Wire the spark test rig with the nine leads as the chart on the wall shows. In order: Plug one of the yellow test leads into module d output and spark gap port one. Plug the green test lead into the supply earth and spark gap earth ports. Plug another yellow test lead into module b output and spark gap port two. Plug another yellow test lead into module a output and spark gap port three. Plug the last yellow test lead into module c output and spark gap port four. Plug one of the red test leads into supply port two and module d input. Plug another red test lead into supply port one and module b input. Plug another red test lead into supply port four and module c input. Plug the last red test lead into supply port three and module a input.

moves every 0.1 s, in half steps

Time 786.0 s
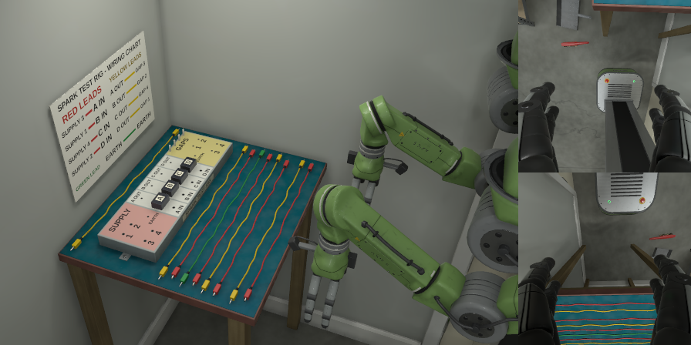C540 R569740510500600500465500406126t518426647i518574647m482574647r482426647e639705492 L539740435500600500535500594126t518574647i518426647m482426647r482574647e602704399

Lt500499500i500501500m500501500r500499500
R486508507502494500500t500506500i500494500m500494500r500506500 L486508505500504502500t500496500i500504500m500504500r500496500
R463522516506482501500t500512500i500489500m500489500r500511500 L462520513497508505500t500491503i500514504m500514504r500486504
R428534528510470502500i500489500m500489500r500511500 L425530529496514509500t500498500i500502500m500502500r500498500
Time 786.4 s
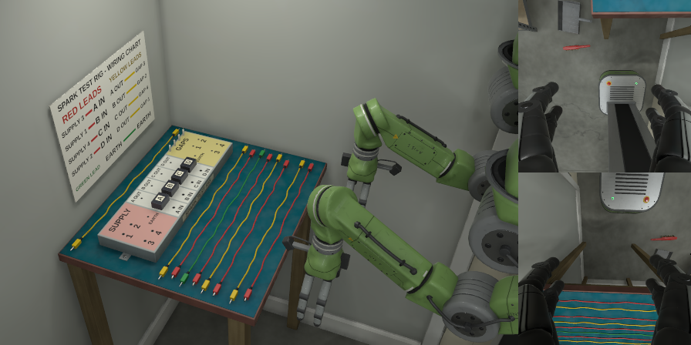C540 R564743512500600503473503404115t518435647i518565647m482565647r482435647e635707493 L533743437498600498539502592119t518568648i518433648m482433648r482567648e599706401

R394540540514460503500t500509499i500489499m500489499r500511499 L391536544497518514500t500494501i500509502m500509502r500491502
R370534547516454504500t500506500i500489500m500489500r500511500e443522515 L370530555496520518500t500485502i500523503m500523503r500477503e413520553
R362520545517454506500t500505500i500489500m500489500r500511500 L366518561497520520500t500500499i500501500m500501500r500499500
R358504542517456508500t500506500i500488500m500488500r500512500 L370502563499520520500t500506498i500491497m500491497r500509497
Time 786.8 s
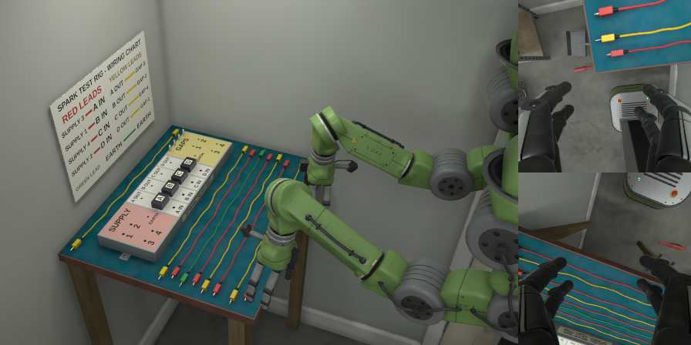C540 R536750521496599513505513401094t518443647i518553647m482553647r482447647e615709497 L506749448487599496551510585102t518562649i518444650m482444650r482556650e580709412

R361490539518458510500t500507500i500489500m500489500r500511500 L372488562501518523500i500484496m500484496r500516496
R364476535520458513500t500508500i500489500m500489500r500511500 L374472562503518523500
R365464533520458513500t500508500i500488500m500488500r500512500 L374462560502518525500
R365454533521460513500t500508500i500488500m500488500r500512500 L377452559502516527500
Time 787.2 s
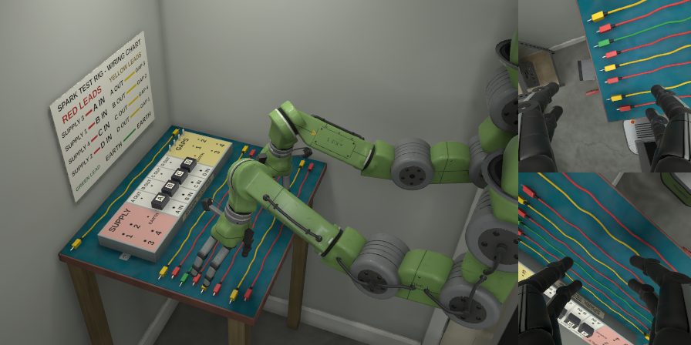C540 R506745529485596522533526409071t518452647i518539647m482539647r482461647e592705501 L478744461473596497559519578122t518569647i518431647m482431647r482569647e561705423

R368444534523462514500t500509500i500488500m500488500r500512500 L379444558502514527500
R373434533525460514500t500509500i500488500m500488500r500512500 L382434554501514529500
R377426534530460513500t500510500i500488500m500488500r500512500 L384426548501514531500
R382416538534460514500t500512500i500487500m500487500r500513500 L387418543500514535500
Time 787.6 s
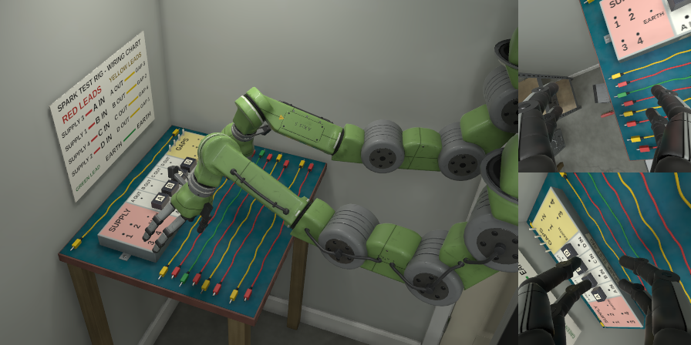C540 R478732536470589534553545428045t518464647i518525647m482525647r482475647e574694503 L451730471455589500562532572122t518569646i518431647m482431647r482569647e546694432

R390408539538460515500t500512500i500494500m500494500r500506500 L391412536499514537500
R397404543542460514500t500512500i500494500m500494500r500506500 L397410527497514540500
R406402548548462514500t500512500 L399408519496514542500
R418404550553462513500t500507498i500487496m500487496r500514496 L407412511493512546500
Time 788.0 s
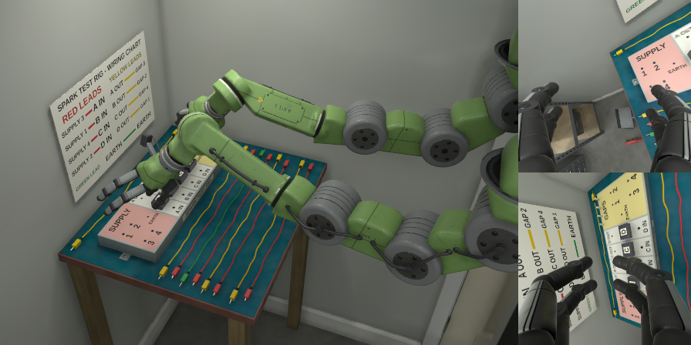C540 R455712546451573548564567463023t518479647i518518647m482518647r482482647e563681504 L428711476432574502557551564122t518569646i518431647m482431647r482569647e537683437

R433410550557464510500t500502500i500499500m500499500r500501500 L418420501491512545500
R445418549560468508500t500503499i500497499m500497499r500503499 L430432493489512545500
R456428545560470506500t500502501i500505502m500505502r500494502 L441438490487512544500
R467436542561472504500r500496501 L451446488485514544500
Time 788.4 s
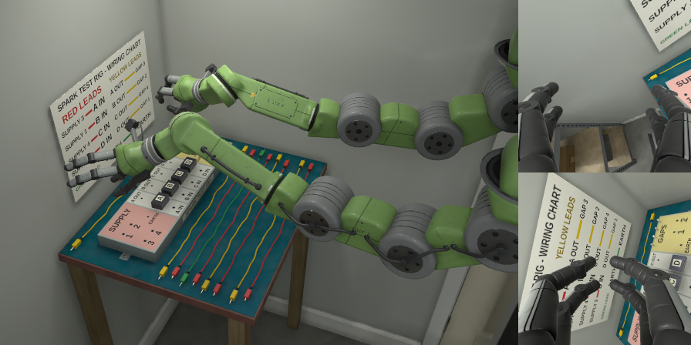C540 R443695556436548560565576509017t518482646i518515646m482515646r482484646e559677505 L412697475414550502543572554122t518569646i518431647m482431647r482569647e534681437

R475442537561474502500i500503501m500503501 L462454487483514543500
R483452529562476500500 L473464485482514543500
R489456522564476499500 L481468485480514542500
R497466514564478497500 L491476487480516540500
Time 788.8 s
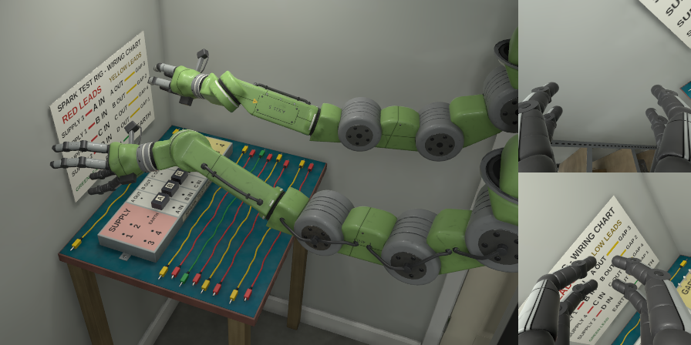C540 R438684562425520563560561551019t518482647i518518647m482518647r482482647e560681507 L406689473403524507525589539122t518569646i518431647m482431647r482569647e534687434

R502470507563478496500 L500480492479516538500
R507478498563480495500 L510484492477518536500
R511482488563480493500 L518486494477518536500
R515490479563480493500 L526492496478518534500
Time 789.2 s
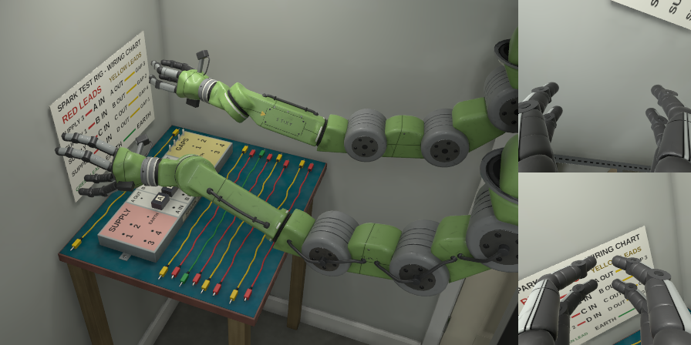C540 R438680561417497555552528580019t518482647i518518647m482518647r482482647e565690509 L407686472401502517506598521122t518569646i518431647m482431647r482569647e538697430

R521494474564482491500 L533496500476520533500
R524500469564482489500 L539500501474520531500
R526504461562482488500 L545502502475520529500
R529510456562482488500 L550504504473522528500
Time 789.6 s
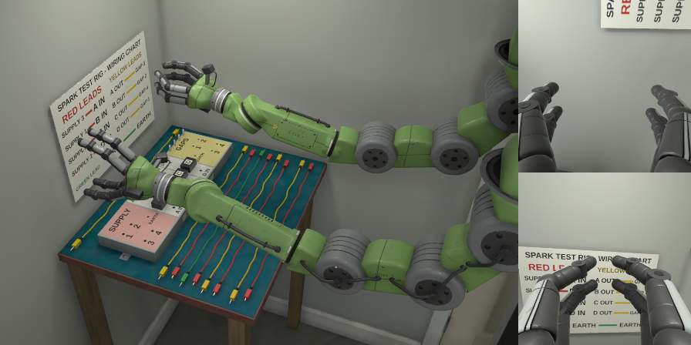C540 R442680553410482539541485590019t518482647i518518647m482518647r482482647e573699509 L416686474406487532487599502122t518569646i518431647m482431647r482569647e545703424

R534514451562482488500 L555504503473522528500
R537518447563484486500 L561506502473522526500
R540522446563484486500 L566512508472522522500e533486475
R540528444561484484500 L568518508470524522500
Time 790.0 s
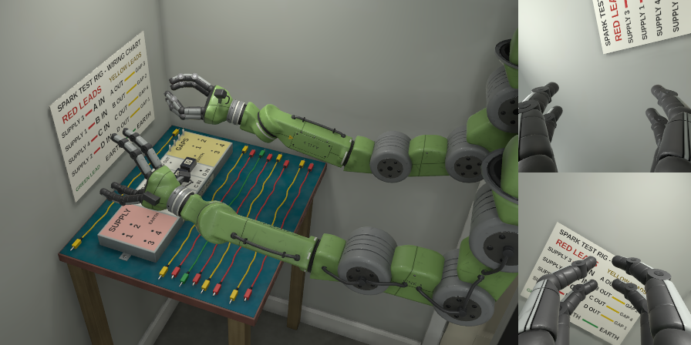C540 R449685542404478518528442577019t518482647i518518647m482518647r482482647e582705508 L429688476416480550469594485122t518569646i518431647m482431647r482569647e553696418

R543532442561484484500 L568520508471524520500
R545532443561484484500e523518497 L568518508471524520500e532504477
R546536443562484482500 L568520506469522519500
R550538446562484482500 L569522502467522517500
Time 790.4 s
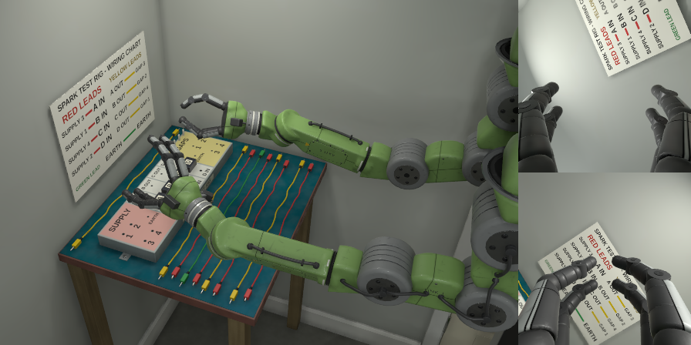C540 R458693529401486499512412545019t518482647i518518647m482518647r482482647e593709506 L443692479428483567453583471122t518569646i518431647m482431647r482569647e561697413

R551540449560484481500e524514495 L572522501467522517500e534510479
R552538455560484481500e519510496 L568522498468522515500e531520481
R553538459560486479500e519508496 L566524497468522515500e529524482
R554538464560486479500 L563522493468520515500e528520484
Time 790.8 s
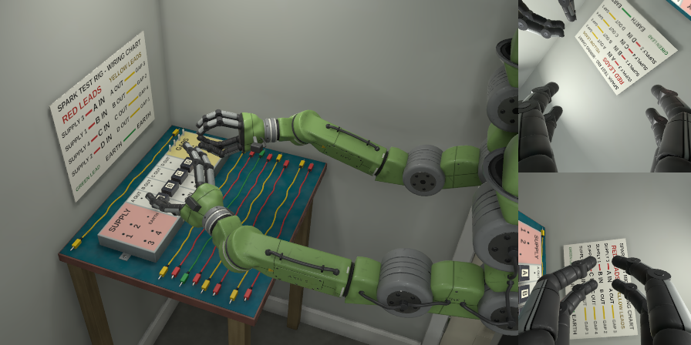C540 R469702520401504486496400503019t518482647i518518647m482518647r482482647e602712504 L458698479440494580440569460122t518569646i518431647m482431647r482569647e569700409

R557538468560486479500 L561522488466518512500e527520484
R557534477560486479500 L557520485466518512500e524520487
R558530483560488479500 L554522482464518512500e519520488
R558526491561488478500 L551522477464516512500
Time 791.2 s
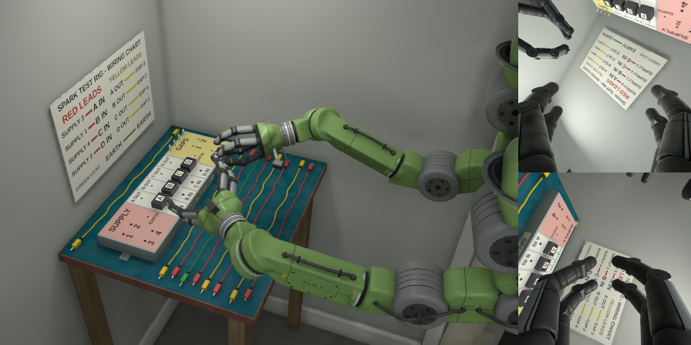C540 R481710516405524483484410459019t518482647i518518647m482518647r482482647e611714501 L470703476450510586429553453122t518569646i518431647m482431647r482569647e576704406

R558522497561488476500 L546520472464516512500
R560516506561490476500 L541518465462514512500
R563512513559490475500e539456485 L536518461460512511500e508522492
R565506520559490475500e534462486 L532514454460510511500e504526493
